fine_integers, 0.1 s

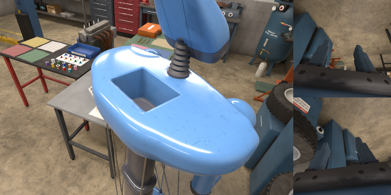R 449 -201 173, 42 0 -91, 0 100 0, 60. L 449 198 173, 43 0 -90, 0 100 0, 59. Base. Camera -432 -380 1093, 51 59 -62, 79 -61 6
44936,-20114,17302,30,27072,61,6033,44922,19826,17336,33,26989,11,5858,0,0,0

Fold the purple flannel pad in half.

44913,-20096,17316,29,27066,58,6033,44900,19847,17338,31,26987,10,5858,3586,129,702
